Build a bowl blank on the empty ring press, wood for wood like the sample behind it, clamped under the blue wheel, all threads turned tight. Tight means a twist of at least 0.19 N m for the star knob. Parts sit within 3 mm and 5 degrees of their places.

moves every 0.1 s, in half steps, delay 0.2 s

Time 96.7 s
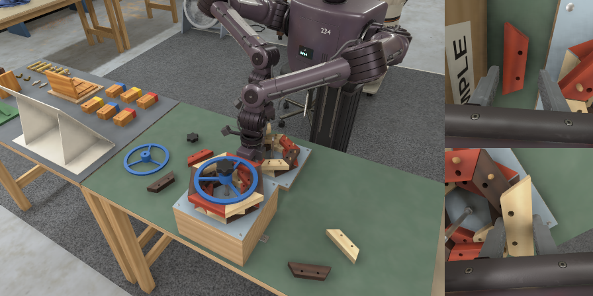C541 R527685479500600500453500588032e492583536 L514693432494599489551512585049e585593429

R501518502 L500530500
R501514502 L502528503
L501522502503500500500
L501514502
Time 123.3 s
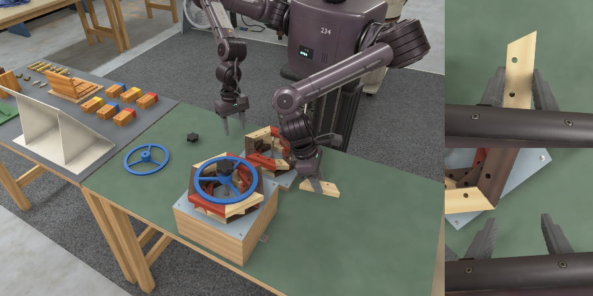C541 R500678475506599488409500458055e486581551 L563677405539591486467499405032e602581424

R374512493490544500500 L471502575500456500500e461490527
R374518493490544500500 L473502573501456502500e468488527
R374524493490544500500 L473502573501454502500e474490522
R374524493490544503500 L471502572500454500500e481498514
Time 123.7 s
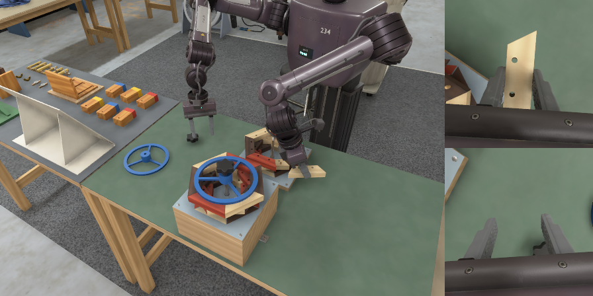C541 R472680473502598479400500491055e483587558 L557677422541591500502499400032e594579430

R374524493491544504500 L472502569500456500500e486500511
R374524493491546504500 L479510561501462502500e490508503
R378522492489544506500 L483516548501470502500
R397518493491536504500 L490518530501480502500
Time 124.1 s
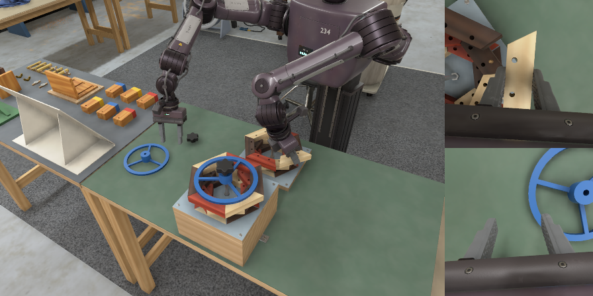C541 R446685472495596474402500521055e481594555 L550678435539591512532499405032e590578433

R420514493494530505500 L496514515500490500500
R451508495495520504500 L502508506500496500500
R479504496497508502500
R496500498
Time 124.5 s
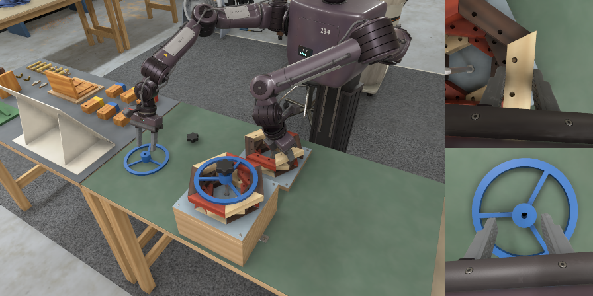C541 R420690471483594471414500550055e482603547 L547681443536591519547499412032e589581431

hold
hold
hold
hold
L503502500
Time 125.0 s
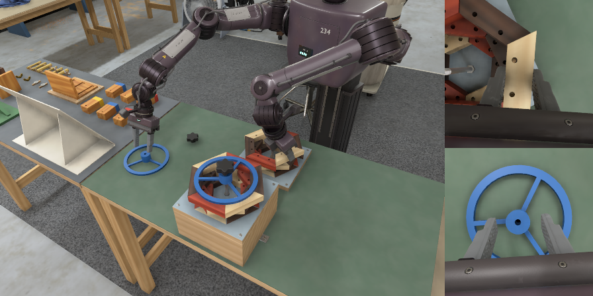C541 R418690470482594470414500552055e482605544 L547681443536591519547500412032e590581431

R506500501 L504502499
R507498500
L506502501
hold
hold
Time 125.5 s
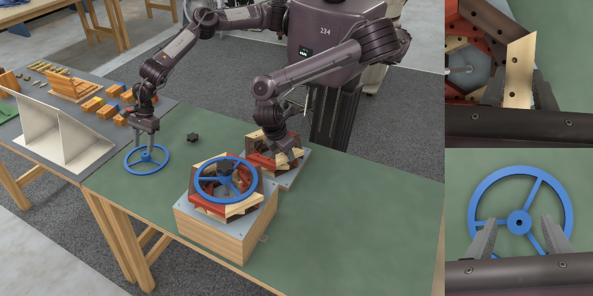C541 R419690470482594470414500552055e482605544 L547681443536591519547500412032e590581431

R505524504500502500500 L503504500
R504546505 L503506500500502500500
R504550505 L501510502
R504538502 L500514503
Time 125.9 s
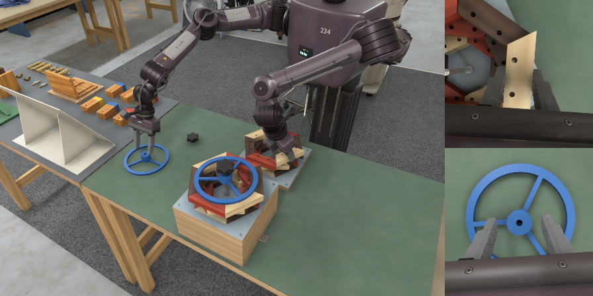C541 R419693470482594471415500552055e482606544 L548681443536591519547500412032e590581431

R504520502 L501516504
R504506502 L502514503
L503514500
L503516500
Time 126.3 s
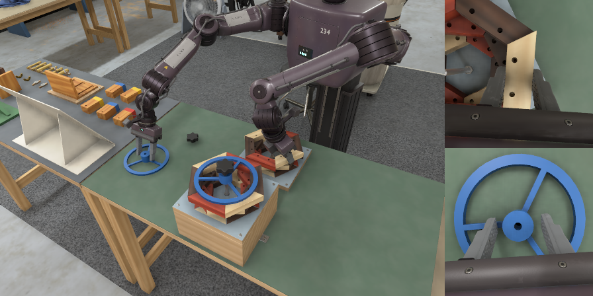C541 R419700470482594471415500552055e483611543 L547684443536591519546500411032e589583431

L503514500
L503512500
L503508500
hold
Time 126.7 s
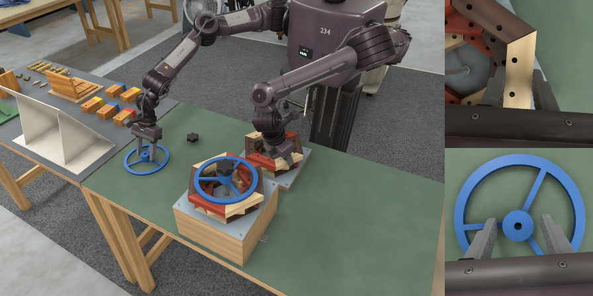C541 R419700470482594471415500552055e483611543 L547687443536591519546500411032e588585430

hold
R503500500500500500460 L504504502500500500510
R503500500500500500460 L504504502500500500509
R504500502500500500460
R504500502500500500460
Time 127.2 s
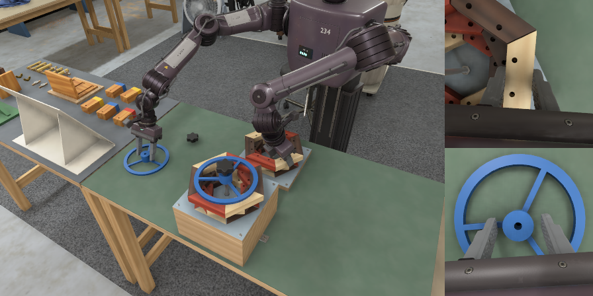C541 R419700470482594471415500552055e483611543 L547687443537591519546500411032e588585430

R504500502501500502462 L503502500
hold
R504498502 L503496500
R504496502500500500500 L503486500
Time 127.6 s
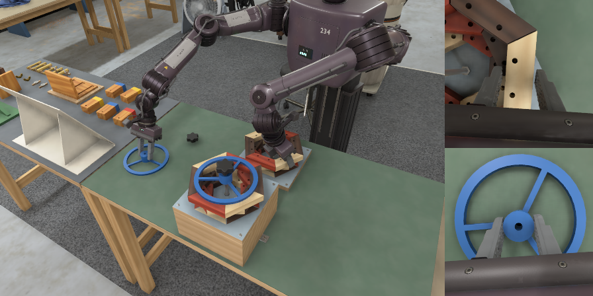C541 R419700470482594471415500552036e483611543 L547687443537591519546500411041e588586430

R504486502 L506466498500500503500
R506470501 L510446493498502504500e519458508
R518452501500496500500 L523446475498508507500
R536438501500488500500 L540466450494514512500
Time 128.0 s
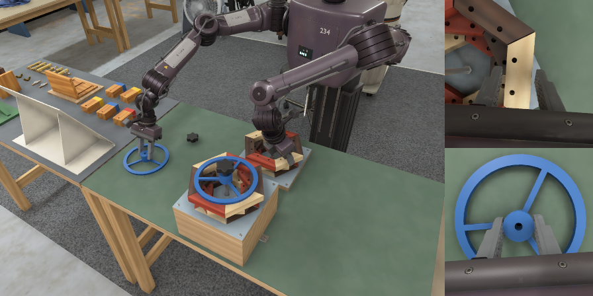C541 R419699470482594471415500552036e483610543 L547684443536591519546500411041e589583430

R564430495500478500500 L556486425492522519500
R597428489500466500500 L570498404491528524500e604476472
R622428488500456500500 L577506396492530529519e625496466
R633428487500450500500e508440534 L577510396493532530500e637528462
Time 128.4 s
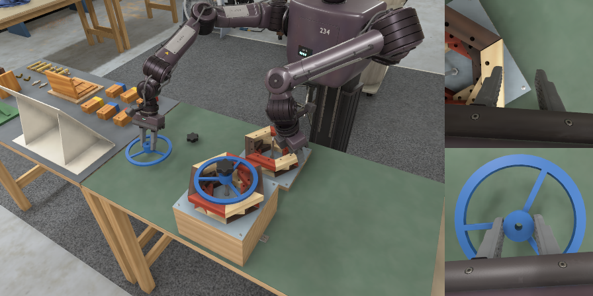C541 R426687470485594469410500544036e481600550 L555675433529595511536500407041e603575427

R636436487500450500500 L570522404495530526500e631558464
R636446487502450499500 L558538418496526521500e605572473
R635462486502448499500 L541540441496518515500e572558486
R634478489500448497500 L521528469497510510500e536534495
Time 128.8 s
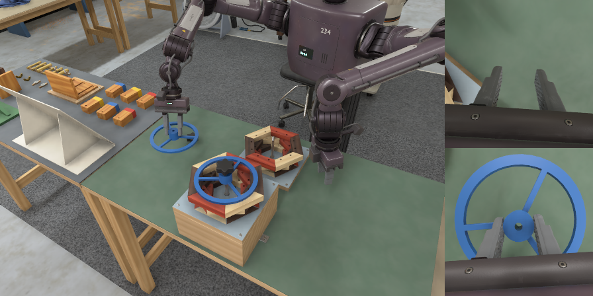C541 R454671467496594466400499510036e482588560 L571677410508600502514501401041e634581419

R634492491500450497500 L509514488e513516498
R634498491499450498500 Le499504498
R634500491500448500500
R636500490500448500500 L502502503
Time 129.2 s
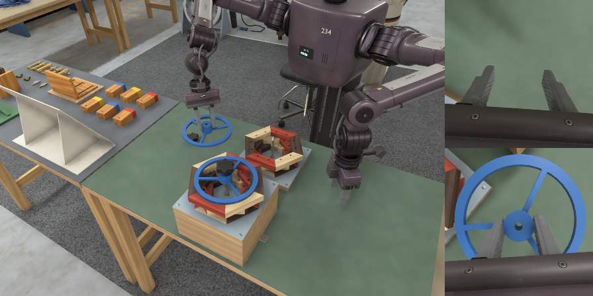C541 R484665464509594468404500471036e484582561 L577684401500600500504500400060e645590417

R634500491499450498500
R632500493499450498500
R619502495500456500500 L500500503
R600508497502462499500
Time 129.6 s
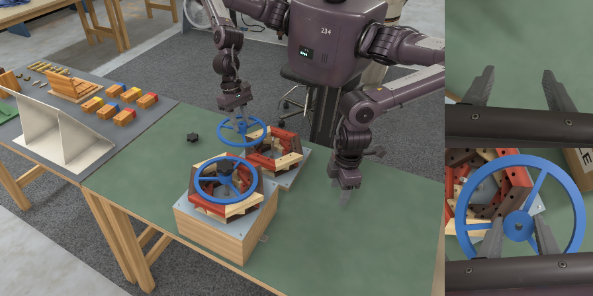C541 R514665462521594474423499436036e487579553 L577684401500600500505500400060e645590417

R572512499500472497500
R537518499499486498500
R516516501498494501500
hold
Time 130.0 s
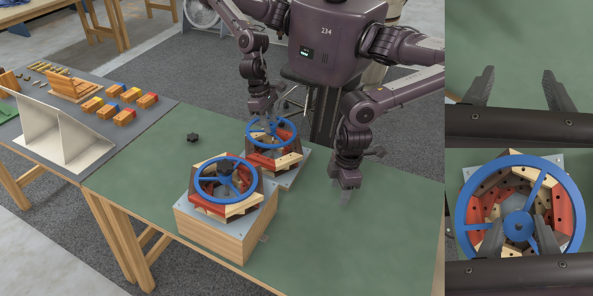C541 R535666461528594481443500418036e491579542 L578684401500600500505500400060e645590417

hold
hold
hold
hold
R498500504 L498500504
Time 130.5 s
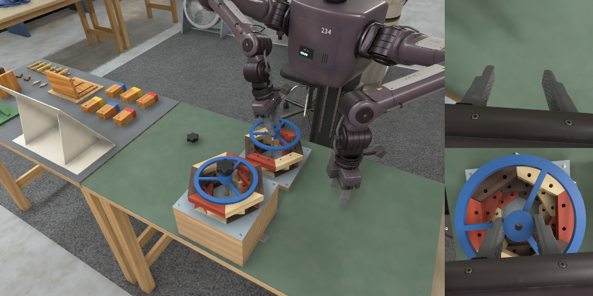C541 R538668460528594482447500415036e492579540 L577684401500600500505500400060e645590417

R496500505
R496500505
L501500504
hold
L500500503
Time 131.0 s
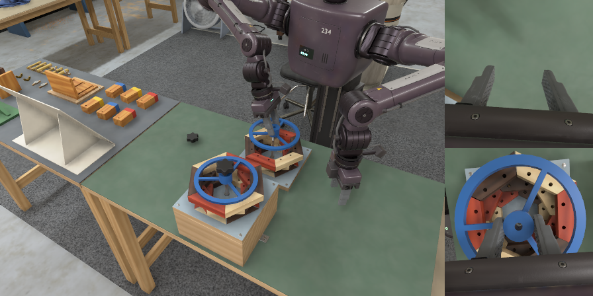C541 R538668460528594482447500415036e491579541 L577684401500600500505500400060e645590417

R500502503
R500508503
R501514504
R501514504
R501512504
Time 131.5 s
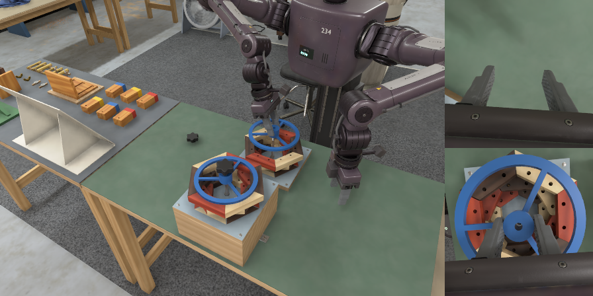C541 R538670460528594482447500415036e491580541 L577684401500600500505500400060e645590417

R500512503
R500510503
R500506503
hold
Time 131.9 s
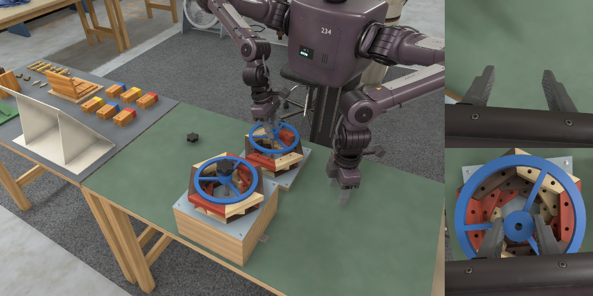C541 R538672461528594482447500415036e491581540 L577684401500600500505500400060e645590417

hold
R502502503
R502514503
R500526503
R500530503e501508492
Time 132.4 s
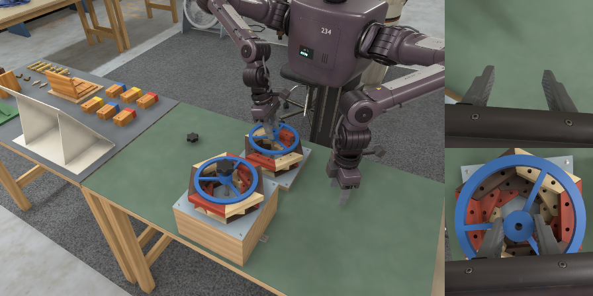C541 R538673460528594482447499415036e491582540 L577684401500600500505500400060e645590417

R501528502499500498500e501508492
R501522504
R501516504
R500510503
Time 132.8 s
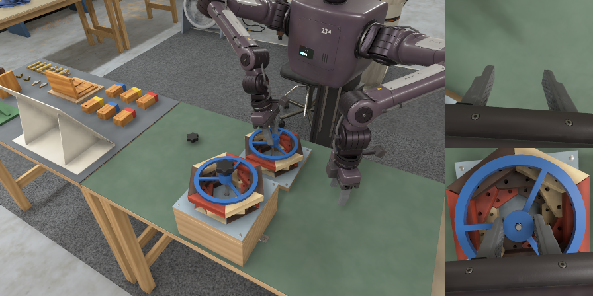C541 R538680461529594482447500415036e491584538 L577684401500600500505500400060e645590417

hold
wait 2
R500506503500500500510
R500506503500500500508
hold
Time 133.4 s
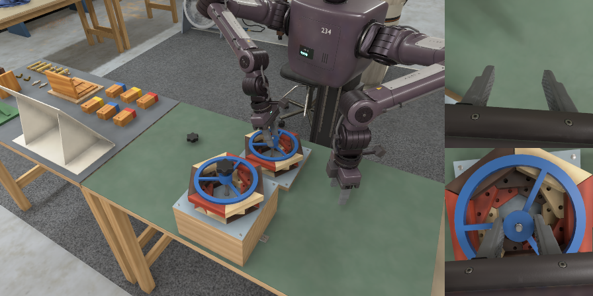C541 R538681461529594482447500415036e490585537 L577684401500600500505500400060e645590417

hold
R500496503
R499484506
R489476508501504502500
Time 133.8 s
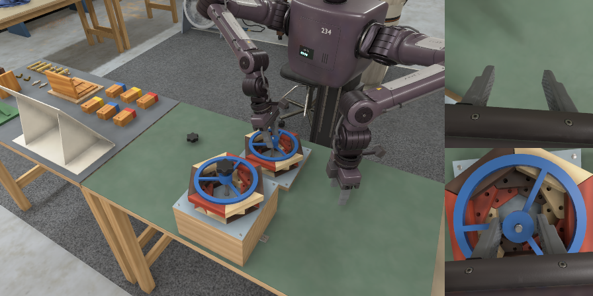C541 R538681460529594482447500415044e490585537 L577684401500600500505500400060e645590417

R474476515502510503500
R449482526504520505500
R421494538506530508500
R401504548510536510520
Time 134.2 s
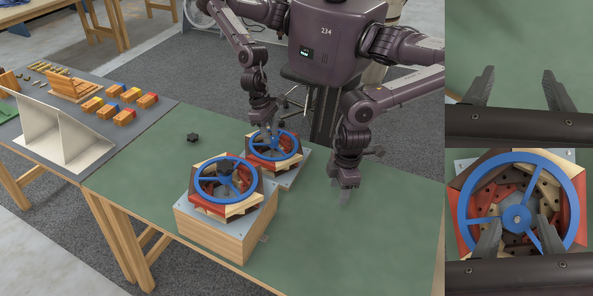C541 R535677462527594482444500417044e490583540 L577684401500600500505500400060e645590417

R391508552510540510500
R387514553510542510500e491494544
R387524556512542509500
R388532554513542508500
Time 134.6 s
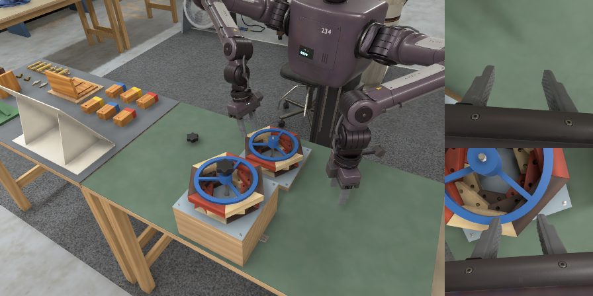C541 R514676471516597482424500435044e486582552 L577684401500600500505500400060e645590417

R388538554515542506500
R388540554515542506500e485532516
R389538556515542506500e484542515
R400536553514538505500e486542508
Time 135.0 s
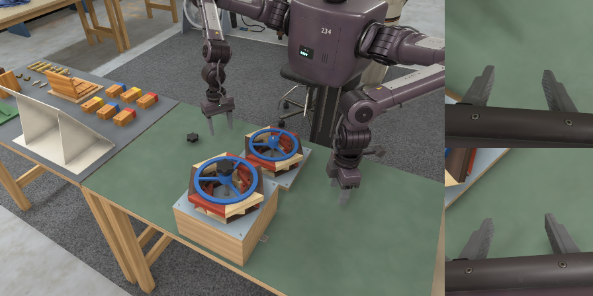C541 R488683482506599488407501463064e483584559 L577684401500600500505500400060e645590417

R418530544511532502500e492530496
R443522531508524501500e498510491
R470512517504514502500e500504490
R489506508
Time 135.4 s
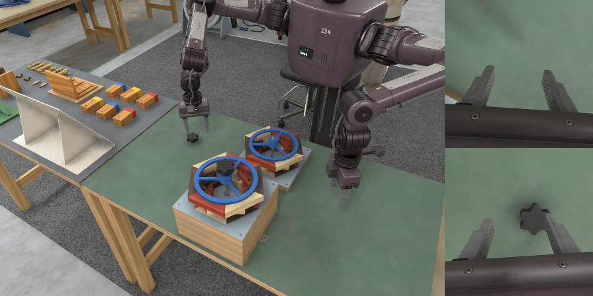C541 R466690493501600498400501492064e480593562 L577684402500600500505500400060e645590417

hold
R500500503
hold
hold
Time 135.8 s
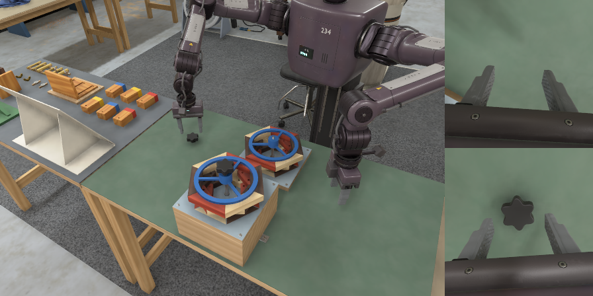C541 R462692496500600500400500498064e480593562 L577684402500600500505500400060e645590417

hold
hold
R503502500
hold
R503502500
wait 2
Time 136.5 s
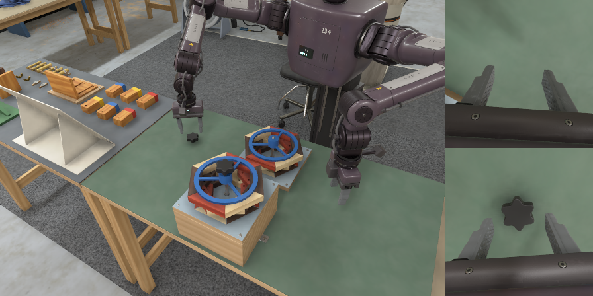C541 R462692495500600500400500498064e480593562 L577684402500600500505500400060e645590417

R501522504
R501544504501502502500e496528488
R501548504e494536489
R500538503500500500460e495530494
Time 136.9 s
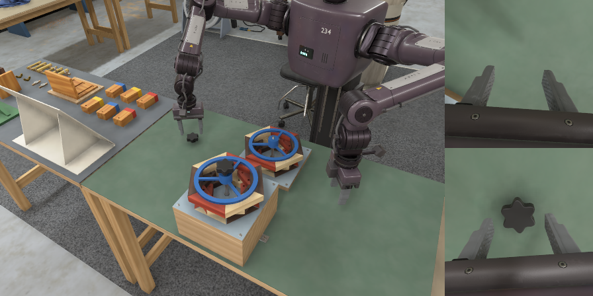C541 R462695496500600500400500498064e480594561 L577684402500600500505500400060e645590417

R500520503500500500460e500510493
R502508503500500500460e501500494
hold
R501502502500500500460
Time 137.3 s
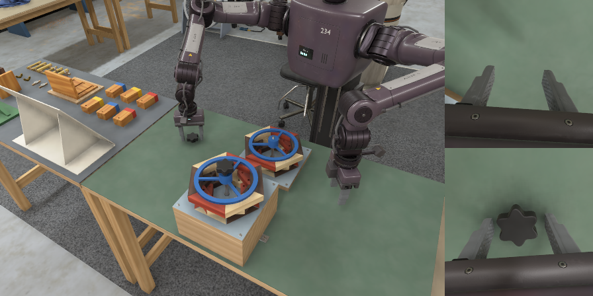C541 R462702496500600501400500499064e479600560 L577684402500600500505500400060e645590417

R501502502500500500460
R501500502500500500490
R501492502500500500490
R501476502499500498490
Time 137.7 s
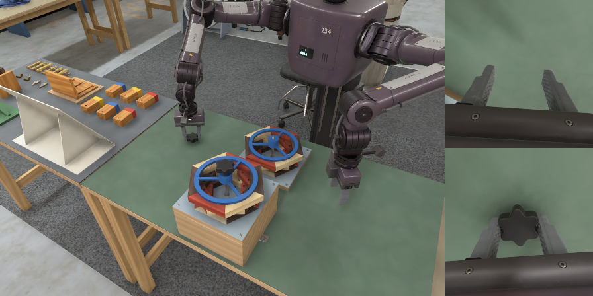C541 R462702496500600501400500499045e479600560 L577684402500600500505500400060e645590417

R507446500499498498500
R518416494500492500500
R544398482500484500500
R573394470500474500500e519438486
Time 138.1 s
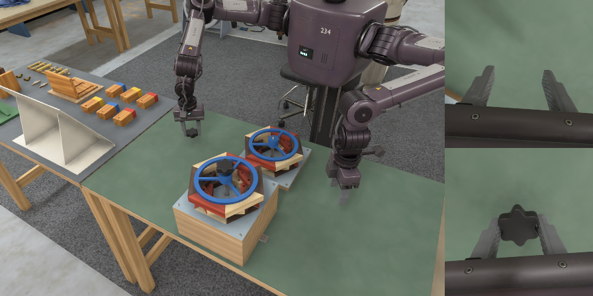C541 R463693495500600500400500497045e479597562 L577684402500600500505500400060e645590417

R597406456500464500500e529426465
R616426448500456500500e539426448
R622458445500454500500e540442440
R622484445502454499500e535466431
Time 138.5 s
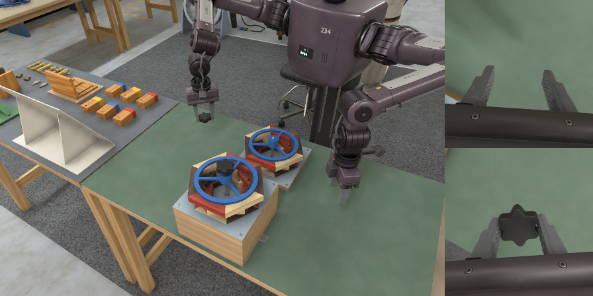C541 R480671487500600500403500475045e483584560 L577683402500600500505500400060e645590417

R622498445500454500500e534482426
R622502445499452498500e538488424
R620502447499454498500e545490423
R619500448499456498500
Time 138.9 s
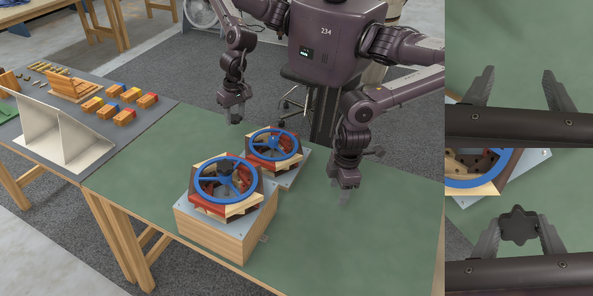C541 R505667476499600501416500446045e492575546 L577684401500600500505500400060e645590417

R603502454499462498500
R581504464499468498500
R549514478499480498500
R524522492499492498500
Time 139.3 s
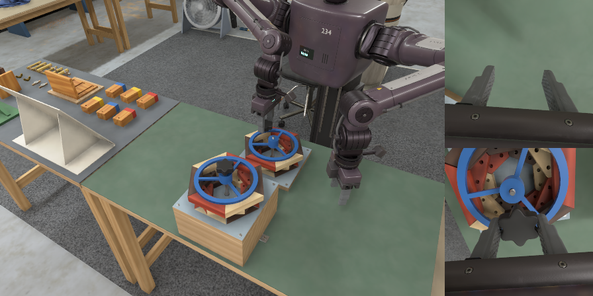C541 R532667463500600501441500419045e502574530 L577684401500600500505500400060e645590417

R507518500
R500506503498498501500
hold
hold
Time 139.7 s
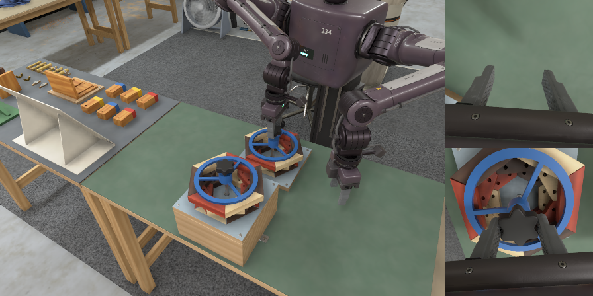C541 R537670461501600500447501415045e506575524 L577684401500600500505500400060e645590417

hold
R500502503
R498502504
hold
R499502506
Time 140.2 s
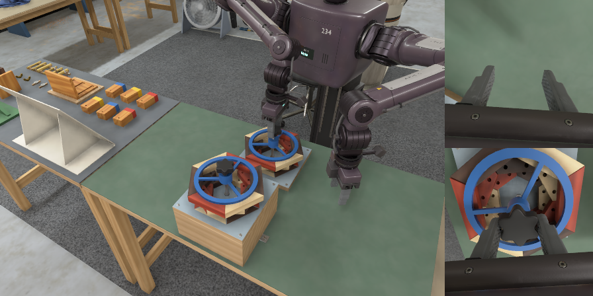C541 R537670461500600500447500415045e506575524 L577684401500600500505500400060e645590417

hold
R500502503
hold
R500504503
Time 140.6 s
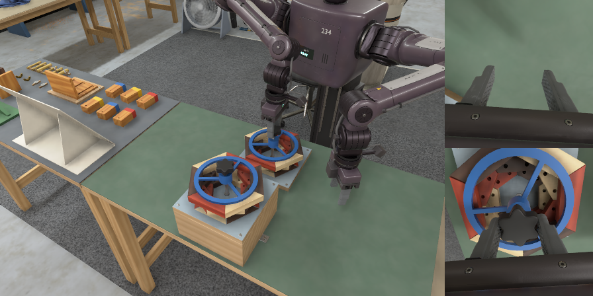C541 R537670461500600500447500415045e505575524 L577684401500600500505500400060e645590417

R500508503500502500500
R500512503
R500512503
R501510502
R502510503
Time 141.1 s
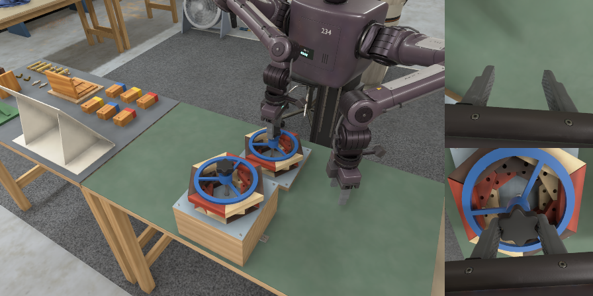C541 R537672461500600500447500415045e505576524 L577684401500600500505500400060e645590417

R500508503
R501506502
hold
hold
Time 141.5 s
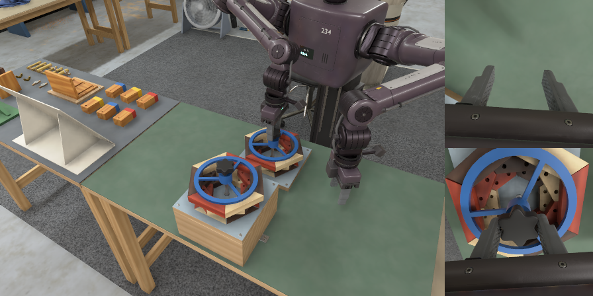C541 R537673461500600500447500415045e505577523 L577683402500600500505500400060e645590417

R501506502500548500500
R501506502500596500500
R501506502500610500500
R500506500500612500500e498508497
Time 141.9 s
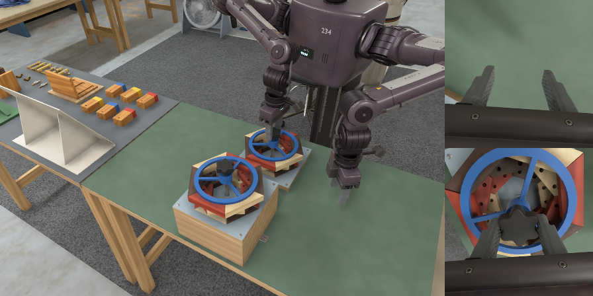C541 R537673461500600500427500431045e505578523 L577684402500600500505500400060e645590417

R500506500500614500500e503498498
R500506500500614500500e503496498
R500506500500612500500e500502497
R500506500500612500500e503500498
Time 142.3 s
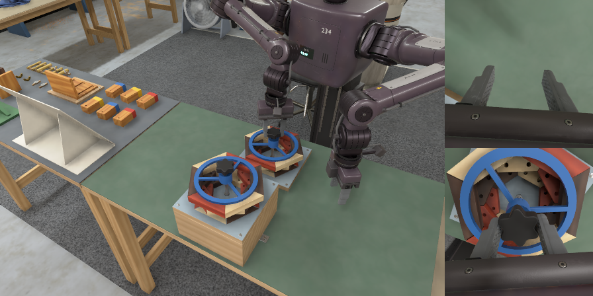C541 R537673461500600500400500499045e503581523 L577683402500600500505500400060e645590417

R499506498500614500500e503500498
R499506498500614500500e503500498
R497506500500614500500e503500498
R497506500500612500500e500502497
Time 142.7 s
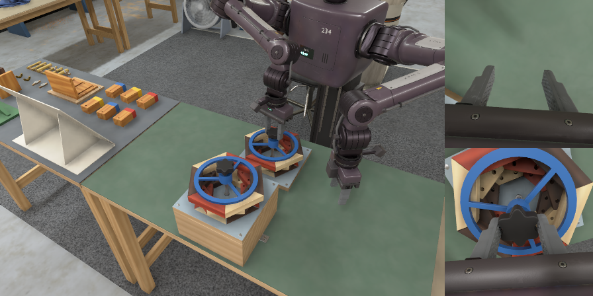C541 R537673461500600500442500581045e503581523 L577684402500600500505500400060e644590417

R497506500500612500500e503498498
R497506500500614500500e500502497
R497506500500614500500e503500498
R497506500500612500500e502500499
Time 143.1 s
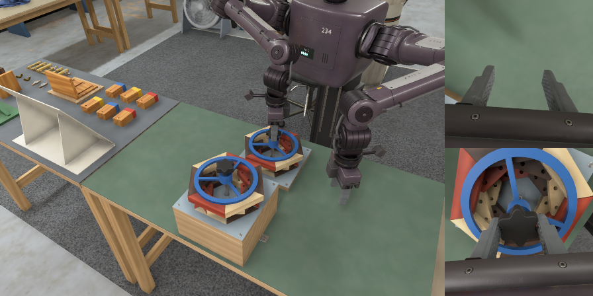C541 R537673461500600500523500597045e503581523 L577684402500600500505500400060e644590417

R496506501500612500500e503498498
R496506501500614500500e499504498
R497506502500614500500e502500499
R497506502500614500500e499504498
